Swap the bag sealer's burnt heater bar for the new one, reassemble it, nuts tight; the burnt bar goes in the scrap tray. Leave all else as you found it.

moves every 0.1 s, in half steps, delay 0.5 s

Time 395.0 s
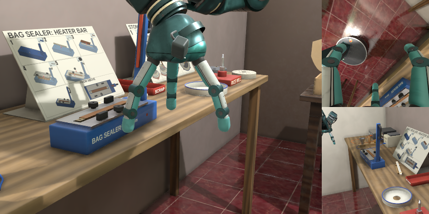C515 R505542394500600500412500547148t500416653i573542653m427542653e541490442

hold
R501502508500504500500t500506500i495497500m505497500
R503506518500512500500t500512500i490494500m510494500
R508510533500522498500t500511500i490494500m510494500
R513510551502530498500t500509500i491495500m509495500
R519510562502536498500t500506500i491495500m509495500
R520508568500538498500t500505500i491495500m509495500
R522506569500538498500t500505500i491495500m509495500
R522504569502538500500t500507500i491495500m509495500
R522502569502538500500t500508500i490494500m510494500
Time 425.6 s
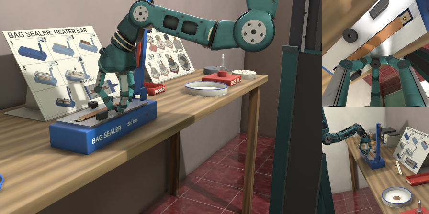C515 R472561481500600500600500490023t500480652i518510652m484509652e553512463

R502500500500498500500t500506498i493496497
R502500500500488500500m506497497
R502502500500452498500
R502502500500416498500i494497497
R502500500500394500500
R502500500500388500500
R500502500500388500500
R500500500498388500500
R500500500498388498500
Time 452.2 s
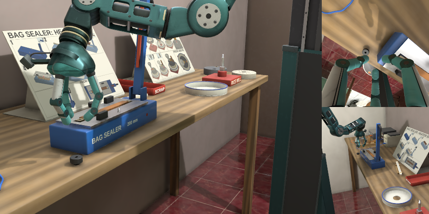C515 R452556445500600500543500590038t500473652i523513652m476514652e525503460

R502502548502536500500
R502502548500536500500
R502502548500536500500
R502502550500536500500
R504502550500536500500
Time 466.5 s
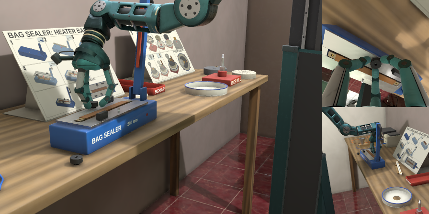C515 R453561491501600500546500589029t500478652i520512652m480511652e522500479

R500500498502518502500t500502499i497498499m502499499
R502500500500462500500t500505498i493496497m506497497
R502500500500418498500t500503498i495497497m504498498
R500500502500394500500t500506498i493496497m505497498
R500500500500386500500t500507498i493496497
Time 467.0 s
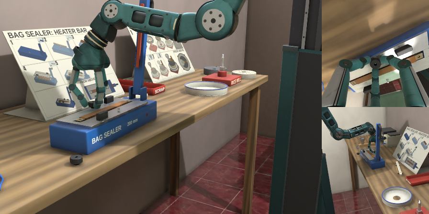C515 R453561491500600499600500498027t500479653i519511653m481511652e533506470

R500500500500384500500i492495497m506496498
R500500500500386500500t500507497i492495496
R498500500498386500500m506496497
R498500500500386498500
R498500500500386498500
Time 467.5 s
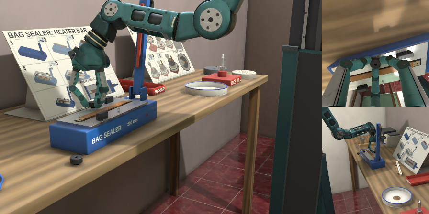C515 R453561491501600500597499526023t500480652i518510652m484509651e531505473

R498500500500390500500t500505498i493496497m505497498
R500498498500426500500t500502499i497498499m502499499
R500498498500474498500t500499500i501500500m500500501
R500500498500534498500i501501500m499500500
R500502500502584500500t500498500i501501500m499501500
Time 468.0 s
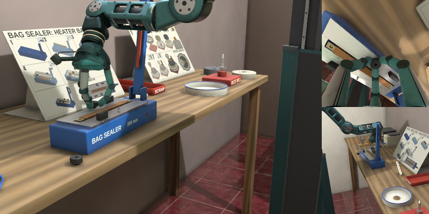C515 R453561491500600500516500599022t500481652i517510652m484509652e516495482

R502502500502608500500t500497500i502501500m499501499
R500500500500614502500t500495500i504502500m497502499
R500500500500614502500m496502500
R500500500500614502500
R500500500500614502500t500499500
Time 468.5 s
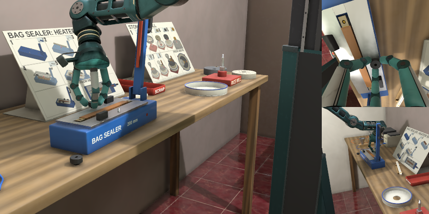C515 R453561491500600499473501596025t500480652i518510652m482511653e507487484

R500500500500614500500t500501500i499499500m500500501
R502500500502612500500t500505500i496498500m504498500
R500500498502608502500
R498500498502574502500t500505500i496498500m505497500
Rt500504500i496498500m504498500
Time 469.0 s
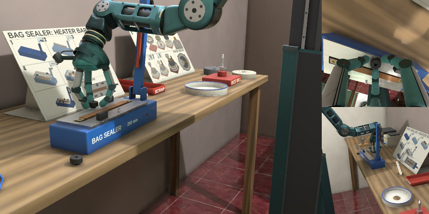C515 R453561491501600500567500574034t500474652i522513652m478513652e525501477

R500500500502474500500t500502499i497498498m502499499
R502500500500424500500t500503498i495497497m503498498
R502500502500396500500
R500500500500388500500
R498500500500386500500t500504498i495497498m503498498
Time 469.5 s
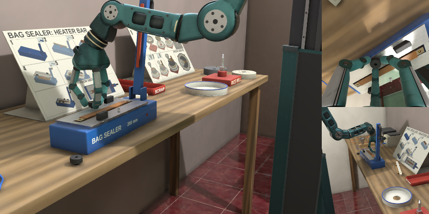C515 R453561491500600500600500490026t500479652i519511653m481511652e533506470

R498500500498386500500t500505498m504498498
R498498500498386500500i494496497m505497497
R498498500500386500500i493496497
R498500500500386500500
R498498498500386498500i494497498m505497498
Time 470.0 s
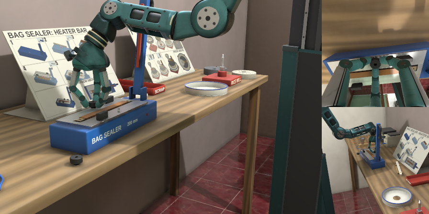C515 R453561491500600501586499551023t500480652i518510652m484509651e529504474

R500498498500416498500t500502499i497499499m502498499
Rt500499500i501500500m501500500
R500500498502522500500m499500500
R500500500502576500500t500498500i502501500m499501500
R502500500500606500500t500497500i502501500m499501499
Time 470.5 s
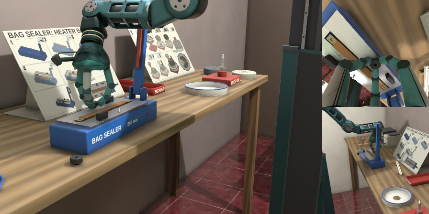C515 R453561491499600500500500600022t500480652i517510651m484509651e513493482

R502500500500614500500t500497500i503502500m499501499
R500500500500614500500i502501500
R500500500500612500500t500498500i502501500m498501500
R502502500500614502500i502501500m498501501
R502502500502614502500t500499501i501501501m497501502
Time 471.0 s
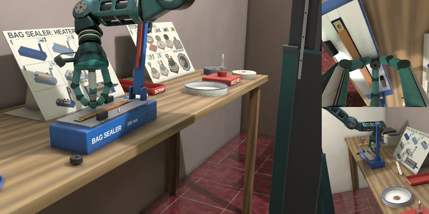C515 R453561491500600500488500599026t500479652i518510652m481511652e510490483

R502500498502612502500t500503501i497498501m502499502
R500500498500610502500m503498501
R498500500500584502500t500505500i495497500m505497500
R498500500t500502499i498499499m502499499
R500500500502484500500t500505498i494497497m506496497
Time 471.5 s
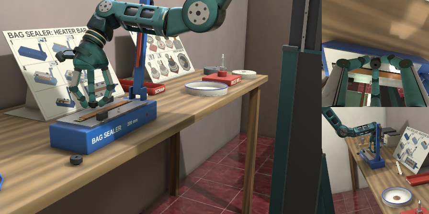C515 R453561491501600500572500569031t500475652i521512652m480512651e527503476

R502500500502432498500t500506497i492495496m507496496
R500500500500400498500t500504499i495497498m504498498
R500500500500388500500i495497498m504498499
R500498500498388500500t500505498i494496497m505497498
R500500500498386500500i493496497
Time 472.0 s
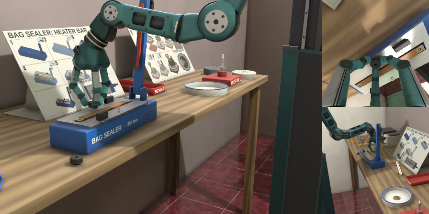C515 R453561491499600500599501488025t500479652i518511653m482510653e534507470

R498500500500386500500t500506498i492495497m506496497
R498500500500386500500
R498500500500386500500
R498500500500386498500
R500498498500406498500
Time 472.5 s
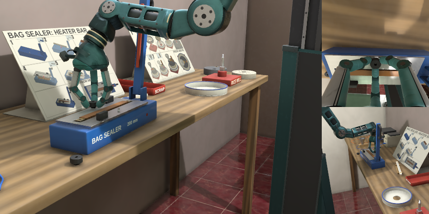C515 R453561491500600500576499565023t500480652i518510652m484509652e527503476

R500498498500450498500
hold
hold
R500500498502504500500t500504498i494496497m506496497
R500500498502514500500t500501499i498498499m502499499
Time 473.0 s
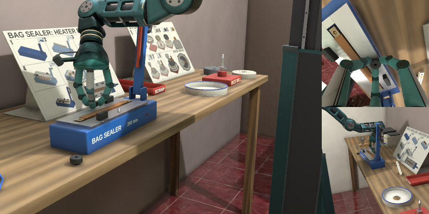C515 R453561491499600500483500599022t500481652i517510652m484509652e510490483

R500500500502550502500t500499500i501500500m499500500
R500500500502590502500t500499500
R500502500500610500500t500498500i502501500m499501500
R502500500500614500500t500498500i502501500m498501500
R502500500500614502500t500495500i504502500m496502500
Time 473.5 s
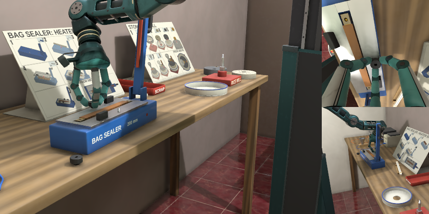C515 R453561491500600499462501593022t500481652i517510653m483510652e505485484

R500502500500614502500
R500502498500614500500
R500500498500614500500t500503500i497498499m502499500
R500500500502612502500i495497499m504498500
R500500500502604502500t500504500i495497500
